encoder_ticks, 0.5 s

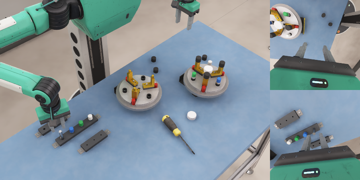R joints 73 95 -79 123 -92 84 -136, 394 -494 95, 0 -1 -100, -26 -96 1, 30. L joints 121 50 -101 132 -67 86 -10, 395 180 246, 0 -1 -100, -100 0 0, 56. Torso joints 624. Base. Camera 1135 -740 1116, -50 43 -75, 66 75 0
2878,3125,1152,3448,997,3009,499,30,3424,2615,894,3551,1283,3025,1929,56,624,0,0,2048

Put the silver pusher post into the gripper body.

2868,3120,1145,3445,987,2996,503,30,3423,2615,894,3551,1283,3025,1929,56,624,0,0,2048
